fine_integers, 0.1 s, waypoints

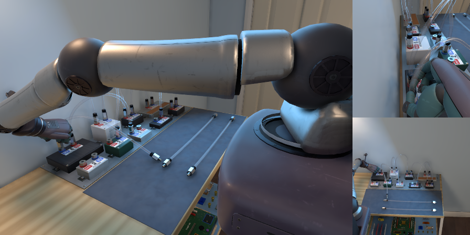R 793 -10 85, 55 -22 -81, -38 -92 0, 0, tips 18 34 105, 19 55 107, 7 44 73, -10 40 65, -21 39 59. Base. Camera 81 360 451, 46 -79 -40, -87 -49 -3
79300,-1040,8468,28226,-5599,9242,14,1797,3436,10538,1872,5532,10693,656,4368,7332,-975,4007,6509,-2120,3917,5862,0,0,0

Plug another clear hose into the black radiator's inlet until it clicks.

79325,-1033,7147,28231,-5574,9235,0,2144,6023,8841,2422,3192,8899,653,4369,7093,-975,4004,6226,-2018,3905,5561,-4,-32,1
